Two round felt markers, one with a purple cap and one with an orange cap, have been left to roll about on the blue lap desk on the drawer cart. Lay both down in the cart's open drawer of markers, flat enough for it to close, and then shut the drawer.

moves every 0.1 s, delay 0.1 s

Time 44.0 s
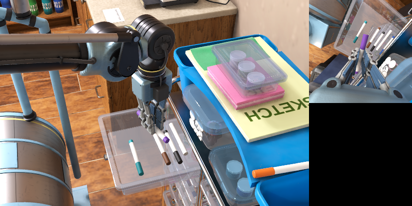C542 R494675424500600499586500550014

R493543527501518500500
R494541523501517500500
R496532516501511500500
R498522511500505500500
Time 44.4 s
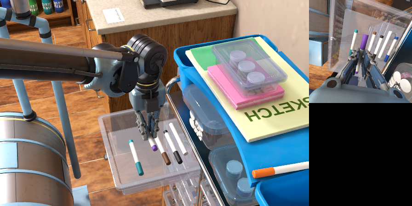C542 R491692433501600500596500529014

R499511506
R499504503
hold
R500500501
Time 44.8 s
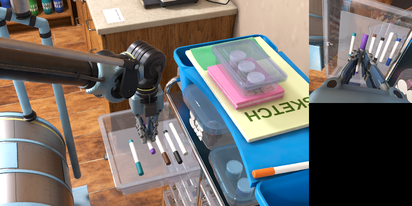C542 R491696434500600500596500528014

hold
hold
R501514503
R503529504
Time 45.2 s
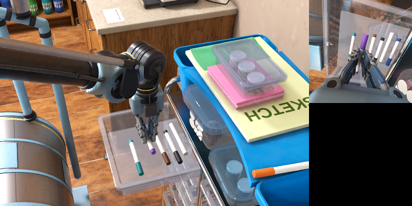C542 R491698434500600500596500528014

R503535503500500501500
R501532502
R500525501
R500516501
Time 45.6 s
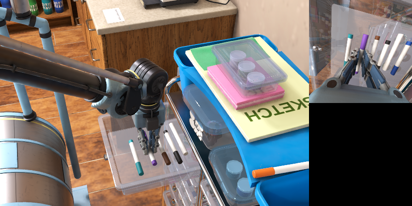C542 R492712435500600500596500528014

R500507501
R500502501
hold
hold
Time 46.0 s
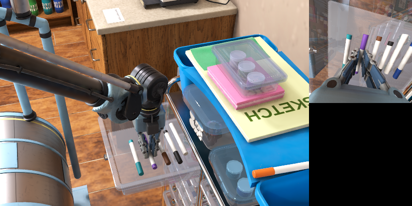C542 R492713435499600500596500528014

R499501501500500500512
hold
hold
hold
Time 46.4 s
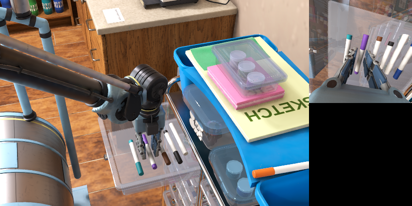C542 R492714435499600500596500528026

R500491501
R500478501
R500464500
R500453500500498500500
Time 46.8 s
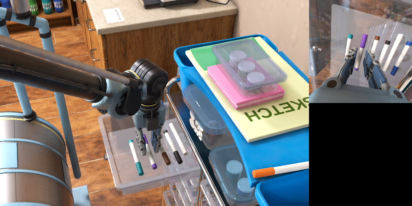C542 R492705435499600500596501528026

R501448497500494499500
R503447492500488499500
R506449483500484500500
R510453474500482500500
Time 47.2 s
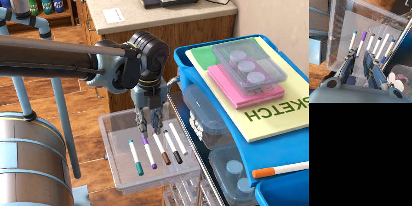C542 R494683431500600500590500543026

R512458468500482500500
R514462464499482500500
R515464461499482500500
R515464461500482500500
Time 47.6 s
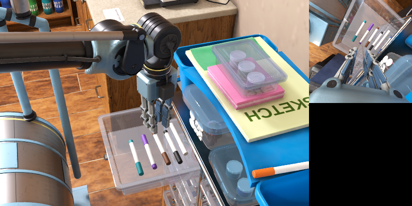C542 R500666416499600500576500565026

R514464461500482499500
R514464461499482499500
R515464461499482499500
R517465461499482500500
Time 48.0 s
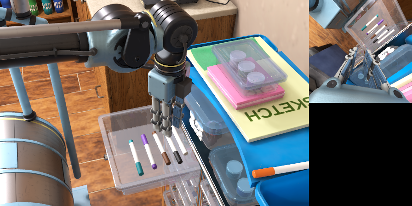C542 R506650399500600501556499583026

R521466461499482500500
R526468462499482499500
R531472465499482499500
R536476467499482500500
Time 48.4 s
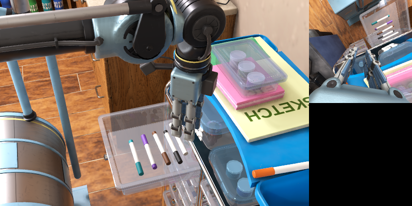C542 R517637382500600501533499595026

R542481470499482500500
R546486474499482499500
R550490478499482499500
R553495481499482499500
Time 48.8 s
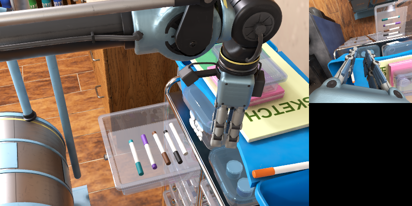C542 R536630371499600501507499600026

R553499485499483499500
R550501488499484499500
R542501491499487500500
R531501493500492500500
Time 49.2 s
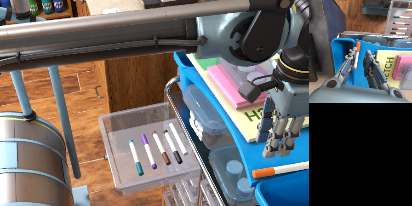C542 R557630365499600500484500599026

R518501496500496499500
R508500499
R503499501
hold
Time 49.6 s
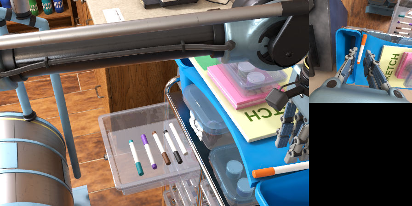C542 R562630363500600500480500598026

hold
hold
R500514504
R500527507
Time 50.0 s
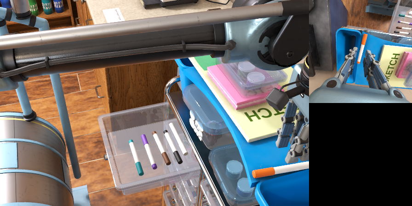C542 R562633364500600500480500598026

R500531506
R500527504
R500521502
R500513502
